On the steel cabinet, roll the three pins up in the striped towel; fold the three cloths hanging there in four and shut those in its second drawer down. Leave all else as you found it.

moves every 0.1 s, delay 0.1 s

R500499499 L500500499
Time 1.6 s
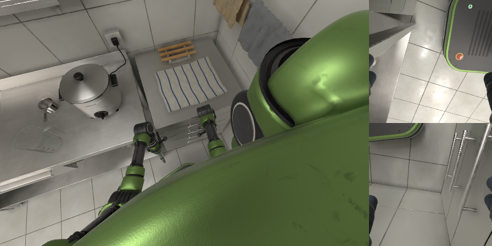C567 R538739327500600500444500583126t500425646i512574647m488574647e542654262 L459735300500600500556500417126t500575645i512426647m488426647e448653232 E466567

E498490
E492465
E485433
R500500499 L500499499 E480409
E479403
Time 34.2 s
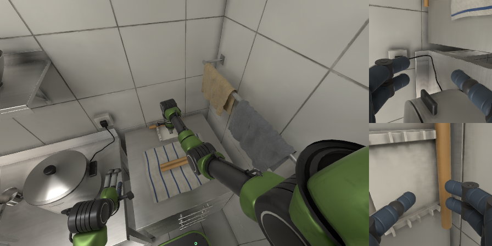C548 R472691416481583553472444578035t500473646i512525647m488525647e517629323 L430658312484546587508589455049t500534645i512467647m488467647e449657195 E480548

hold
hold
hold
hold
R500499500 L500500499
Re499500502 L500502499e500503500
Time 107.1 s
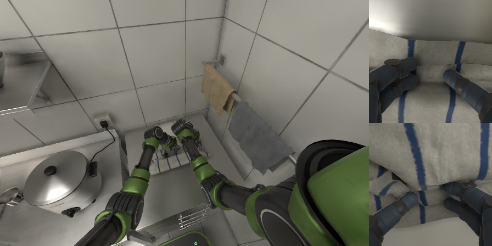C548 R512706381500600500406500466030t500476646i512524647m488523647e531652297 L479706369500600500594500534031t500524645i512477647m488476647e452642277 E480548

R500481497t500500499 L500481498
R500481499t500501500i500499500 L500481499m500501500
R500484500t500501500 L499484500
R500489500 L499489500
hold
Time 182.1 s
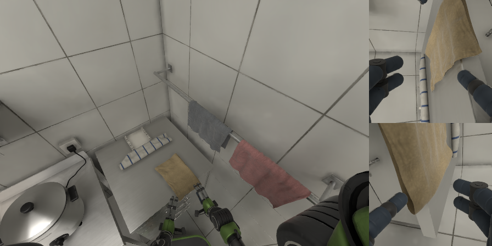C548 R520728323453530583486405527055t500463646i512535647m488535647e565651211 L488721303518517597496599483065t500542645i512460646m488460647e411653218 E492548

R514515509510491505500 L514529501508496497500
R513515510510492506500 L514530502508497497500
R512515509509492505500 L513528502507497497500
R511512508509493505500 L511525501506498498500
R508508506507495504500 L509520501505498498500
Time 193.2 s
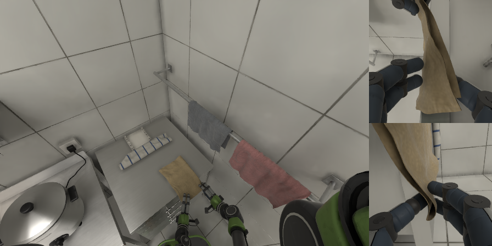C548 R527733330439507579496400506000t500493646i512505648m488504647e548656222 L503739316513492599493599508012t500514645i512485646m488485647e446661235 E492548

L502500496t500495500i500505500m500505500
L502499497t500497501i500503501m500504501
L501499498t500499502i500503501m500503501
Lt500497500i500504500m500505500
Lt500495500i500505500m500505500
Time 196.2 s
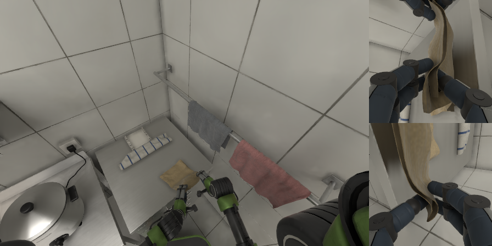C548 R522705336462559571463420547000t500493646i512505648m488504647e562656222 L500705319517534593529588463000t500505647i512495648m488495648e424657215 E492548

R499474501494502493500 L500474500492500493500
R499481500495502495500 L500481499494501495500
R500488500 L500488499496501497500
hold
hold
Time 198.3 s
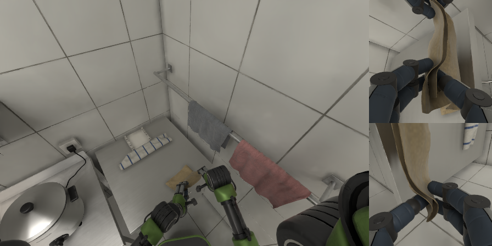C548 R524693333470571564456430557000t500493646i512505648m488504647e561658228 L501695318522544587539578450000t500505647i512495648m488496648e426657213 E492548

R500510499497500498500 L500510500495500496500
R499517501496499497500 L499516501494500495500
R498521502495499497500 L498519502494500495500
R498522503495499497500 L498521501494500495500
R497523503495500497500 L498521501493500495500
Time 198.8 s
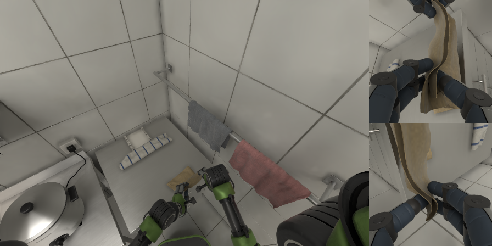C548 R524699334472575560454435560000t500493646i512505648m488504647e561659231 L501701318525550583543571445000t500505647i512495648m488496648e428657213 E492548

R497524502495500497500 L498521501493500495500
R498523502495500497500 L499520502493500495500
R498520502496499497500 L499518501494500495500
R499515501 L499514501
R499510500498500499500 L499509500497500498500
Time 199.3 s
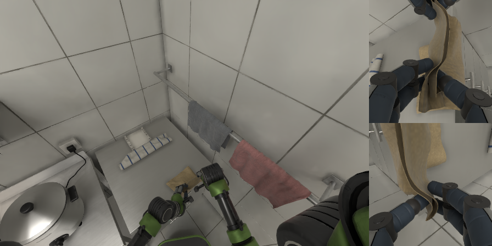C548 R523708335475579555451440564000t500493646i512505648m488504647e559660235 L501708318528555579547564439000t500505647i512495648m488496648e431657213 E492548

hold
hold
hold
hold
R498501502499500499500 L499501501500500499500
R496502505 L497502504499500498500
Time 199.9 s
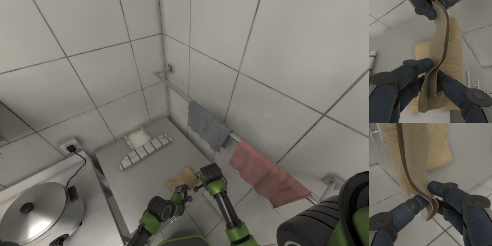C548 R523710335475580554451442564000t500493646i512505648m488504647e559660236 L501710319529556578548562438000t500505646i512495648m488496648e431658213 E492548

R492505510497499498500 L493505509497500497500
R489508514495499497500 L490508513495500496500
R486510518493499496500 L487510516493500495500
R484511520492500495500 L486511518492500494500
R483512521492500495500 L485512518492500494500
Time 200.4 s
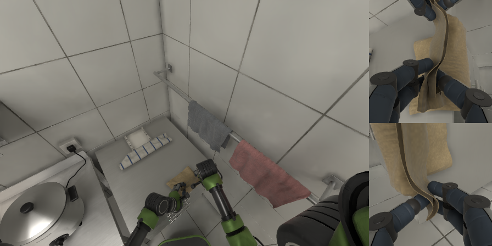C548 R519713340478584549448447567000t500493646i512505648m488504647e555661247 L497713323532559575551556434000t500505646i512495648m488496648e436659216 E492548

R484512521493500495500 L485512518492500494500
R485513519493499495500 L486513516492500494500
R486513518492499495500 L487513515492500494500
R487513516492499495500 L488514514492500494500
R488514515492500496500 L488514513492500494500
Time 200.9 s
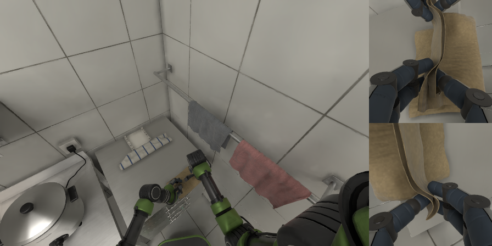C548 R513718348484590540444459572000t500493646i512505648m488504647e548660261 L492719330537564568555544429000t500505646i512495648m488496648e442660223 E492548

R489515514492500496500 L489514513492500494500
R489515514492499496500 L489514512492500494500
R489514513492499496500 L489514511493500494500
R490513512492499496500 L490513511493500495500
R492510510494500496500 L492511508494500496500
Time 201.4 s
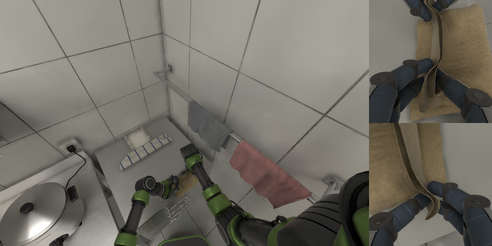C548 R509725353489595529442470576000t500493646i512505648m488504647e541657274 L488725335543567560558531425000t500505646i512495648m488496648e444661232 E492548

R494507507496500497500 L494508506496500497500
R497504504 L496504503497500498500
hold
L500500499
hold
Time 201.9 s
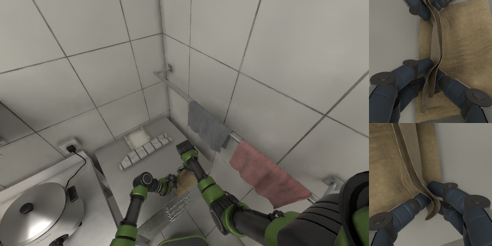C548 R507727355492597524441476577000t500493646i512505648m488504647e539655279 L486727337545569557559525423000t500505646i512495648m488496648e445661235 E492548

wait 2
Rt500517491i500484492 Lt500481490i500515492m500516491
Rt500511494i500491495m500493496 Lt500489493i500509495m500509494
R500500499t500498498i500503498m500505499 Lt500503498i500497498m500496498
Rt500489500i500512499m500512500 L500499499t500513499i500489499m500487499
Rt500487500i500513499m500514500 Lt500515500i500487500m500486499
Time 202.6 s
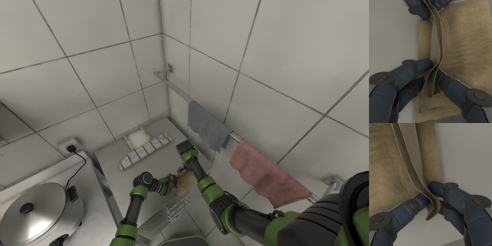C548 R507727356492597525441476577000t500491644i512508646m488508646e539655279 L486727337545569557559524423000t500508645i512492646m488492647e445661236 E492548

hold
Rt500495500i500505500m500505500 Lt500505500m500495500
Rt500499500 Lt500501500i500498500
hold
R500499500 L500500500
hold
L499499500
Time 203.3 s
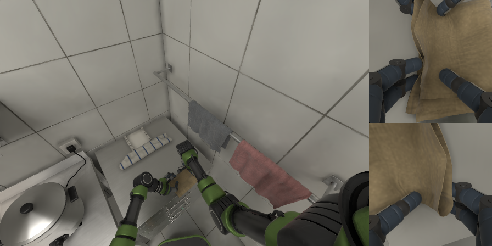C548 R507727356492597525441476577020t500481645i512518646m488518647e539655279 L486728337545569557559524423020t500519645i512482647m488482647e445661236 E492548

R499500500 L499499500
L499499500
R499500501 L499499501
R498500503 L497500503
R496500505 L495500506
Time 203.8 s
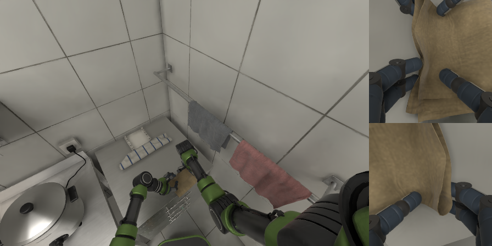C548 R506728357492597525441476577020t500481645i512518646m488518647e538654280 L485727338545569557559524423020t500519645i512482647m488482647e445661236 E492548

R492500509 L492500510
R490499512 L490500513
R488499515 L488500515
R487499516 L487499516
R487499516 L487499516
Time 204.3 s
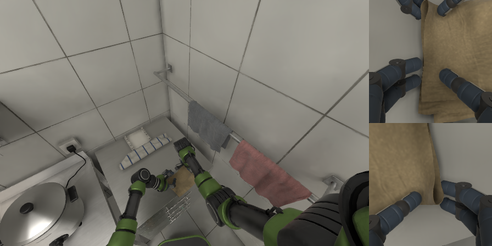C548 R502728362492597525441476577020t500481645i512518646m488518647e535651286 L480728343545569557559524423020t500519645i512482647m488482647e445661242 E492548

R488498514 L487497515501500500500
R488491511502500502500 L486491510503500502500
R489484508505500503500 L484484504505500503500
R490476504508500504500 L483477498506500505500
R492472501509501504500 L483473495507499506500
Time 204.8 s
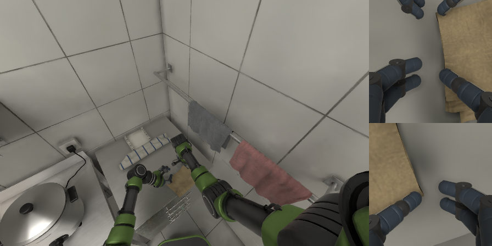C548 R497723366490595529442470575020t500481645i512518646m488518647e533650288 L474723346543567560558530424020t500519645i512482647m488482647e444660242 E492548

R493473499508501503500 L485475494507499506500
R495478499507501503500 L488479495506500505500
R497486500 L493487496504500503500
R499493500 L496493498
hold
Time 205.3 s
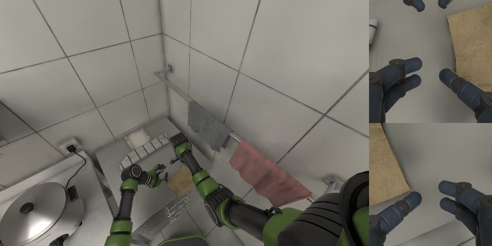C548 R495716367487592536443463574020t500481645i512518646m488518647e535652284 L470716345539566564557538427020t500519645i512482647m488482647e444661237 E492548

R500498499
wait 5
L501499500
hold
L501499499
hold
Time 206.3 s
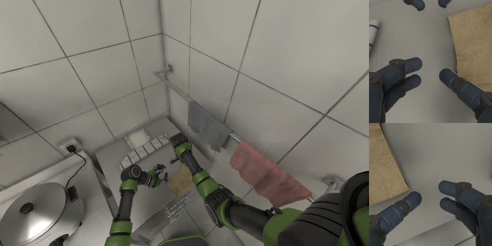C548 R495716367487592537443463574020t500481645i512518646m488518647e535652284 L470716345539566564557538427020t500519645i512482647m488482647e444661237 E492548

hold
R498500496502500502500t500497500i500503500m500503500 L498499498502500501500t500509500i500492500m500492500
R494500491504499504500 L494500498504500502500t500517500i500483500m500483500
R489500483507499507500 L488500496506500505500t500516500
R485500476510498510500 L482501495509500507500
R481500471513498513500 L478501493511500509500
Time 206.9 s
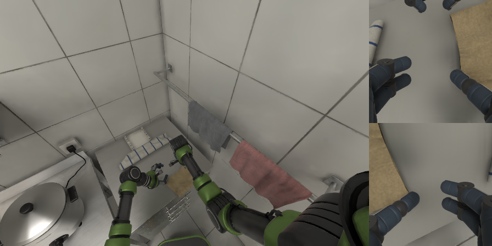C548 R491716362479588543446453569026t500478645i512521646m488521647e537655277 L466716344536563569554546430053t500536645i512466647m488466647e445661233 E492548

R480500467515497515500 L476501493513500510500
R478500466515497516500 L474501493513500511500
R478500466515497516500 L474501494514500511500
R478501467515497516500 L474502494514500511500
R477501467515497516500 L473502494514500511500
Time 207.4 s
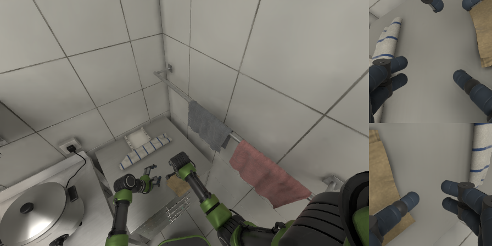C548 R482716350460571559456429555026t500478645i512521646m488521647e547660259 L455717343528553580546565440054t500536645i512465647m488465647e446661226 E492548

R478501468515497516500 L474502494513500510500
R479501469514498515500 L476501494512499510500
R484500474512498512500 L481501495510499508500
R488500480509498509500 L486501496508500506500
L491500497
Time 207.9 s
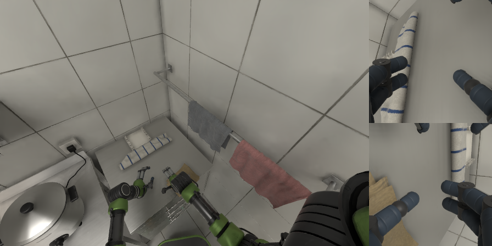C548 R474716340449553568467415542026t500478645i512521646m488521647e556661248 L447717342522544587539578450054t500536645i512465647m488465647e448660220 E492548

R497500494 L496500498
hold
hold
hold
hold
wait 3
